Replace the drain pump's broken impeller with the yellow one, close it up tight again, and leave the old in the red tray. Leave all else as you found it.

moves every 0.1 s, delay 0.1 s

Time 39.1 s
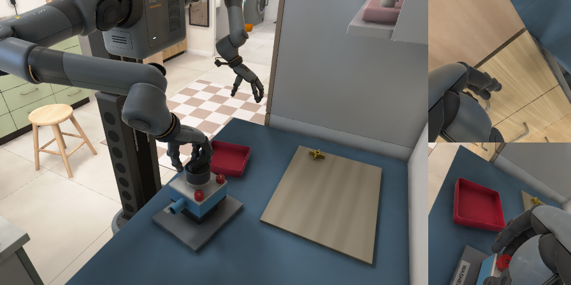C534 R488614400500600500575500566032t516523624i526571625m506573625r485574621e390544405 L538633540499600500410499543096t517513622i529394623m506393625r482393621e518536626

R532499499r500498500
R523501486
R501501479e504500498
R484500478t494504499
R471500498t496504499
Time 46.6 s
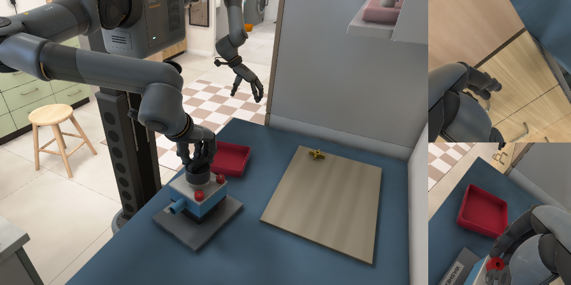C534 R494612396500600500559500581013t517532623i525562625m506560625r487555621e400542399 L538633540500600500410500543096t517513622i529394623m506393625r482393621e518536626

R500500500t501511497r500499500
hold
R500497500
R500491500
R500482500r500499500e500485499
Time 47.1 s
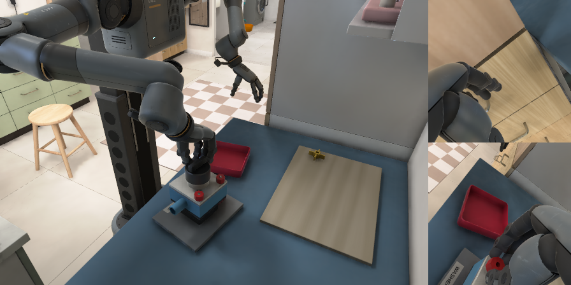C534 R494611396500600500559500581013t517532623i525562625m506560624r487554621e401542399 L538633540500600500410500543096t517513622i529394623m506393625r482393621e518536626

R500471500e498479499
R503467502
R510474506500501500500
R519489511500503500500
R530505517500505500500
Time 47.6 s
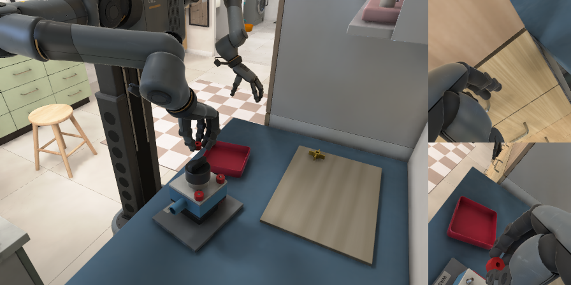C534 R497598398500600500560500580013t517532623i525562625m506560624r487553621e401535398 L538633540500600500410500543096t517513622i529394623m506393625r482393621e518536626

R538517521501505500500
R542525523501505500500
R542528524500505500500
R541529525499506500500 L500500501
R541530525499506499500
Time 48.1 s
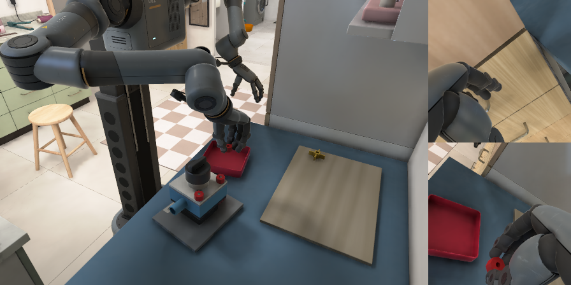C534 R518609410499600500567500574013t516532623i525562625m506560624r487553621e414550396 L538633540500600500410499543096t517513622i529394623m506393625r482393621e518536626

R540532524500505499500
R537535521500505499500
R533541518500505499500
R525544514500504499500 L500500499
R515544509
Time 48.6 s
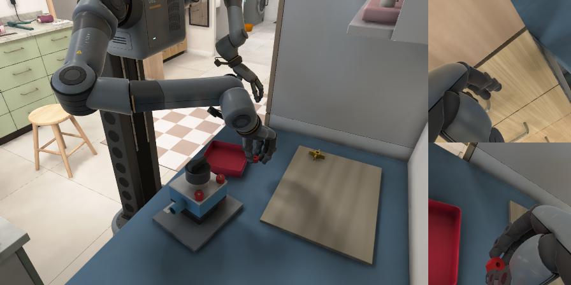C534 R537627421500600501573500568013t516532623i525562625m506560624r487553621e432566399 L538633541500600500410499543096t517513622i529394623m506393625r482393621e518536626

R506537504499501499500
R501525501
R499514500
hold
hold
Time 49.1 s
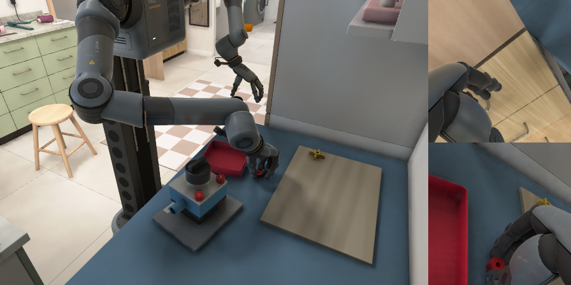C534 R540641423501600500574499567013t516532623i525561625m506560624r487553621e437574404 L538633540500600500410500543096t517513622i529394623m506393625r482393621e518536626

hold
R500501500t502510497i499493498 L500500500
Rt501504499i500497499m500499499
R500500500t500499500i500501500m500501500
Rt500499500r500501500
Rt500499500i500502500m500502500r500503500
R500499500t500498500i500502500m500503500r500504500
R500494500t500496500i501505500m500506500r499506500
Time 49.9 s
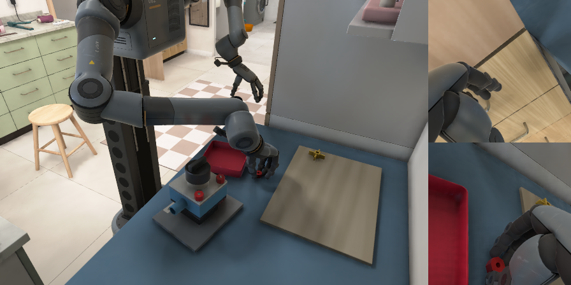C534 R540641423501600500574500567017t516530623i525563625m506562624r487555621e437574404 L538633540499600500410500543096t517513622i529394623m506393625r482393621e518536626

R500486500t500493500i501508500m500508500r499511500
R499472499500501500500t500495500i501506500r499511500
R497459496500502500500i500503500r499510500
R493451491500504500500e488475487
R488451486500506501500
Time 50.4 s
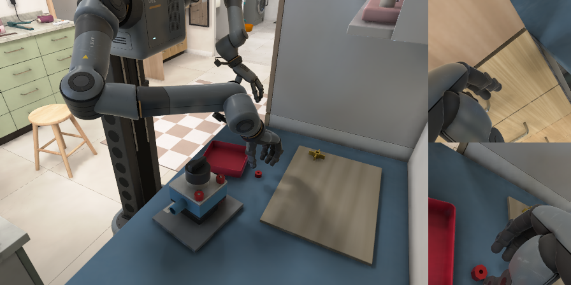C534 R539627421501600500576500565031t516523623i526571625m506571624r485569621e435570401 L538633540499600500410499543096t517513622i529394623m506393625r482393621e518536626

R483454479500509500500
R478459474501512500500
R474465469501515500500
R472470465500516500500
R469476462500517500500
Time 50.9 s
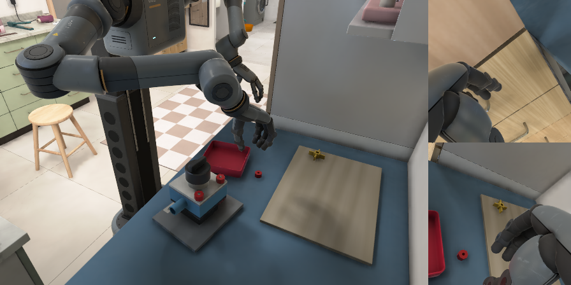C534 R528605408501600500588499547031t516523623i526571625m506571624r485571621e420554396 L538633540499600500410499543096t517513622i529394623m506393625r482393621e518536626

R469480461500518501500
R468483460500519501500
R468484460500519500500e473448509
R472487466500516500500e481446511
R478490474500513500500e487472509
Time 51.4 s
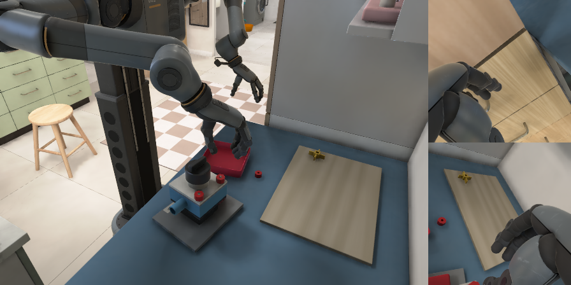C534 R511595387501600500599499515031t516523623i526571625m506571624r485571621e402531398 L538633540499600500410499543096t517513622i529394623m506393625r482393621e518536626

R480493476500512501500e482508507
R477499471500513501500e479522507
R474504468500513500500e481518508
R480510477500510500500e489511505
R490512489500505501500
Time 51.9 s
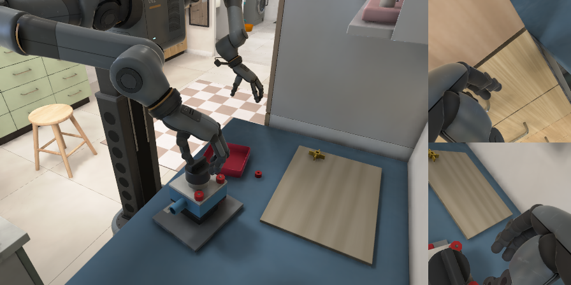C534 R499594372501600500600499491031t516523623i526571625m506571624r485571621e393531403 L538633540499600500410499543096t517513622i529394623m506393625r482393621e518536626

R498508497
hold
R501501501499500500500
hold
hold
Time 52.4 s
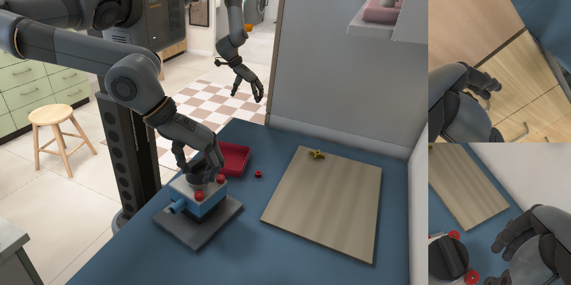C534 R498597371500600500599500489031t516523623i526571625m506571624r485571621e392532403 L538633540499600500410499543096t517513622i529394623m506393625r482393621e518536626

R499507500
R500516500
R501525500
R501531500
R501529500
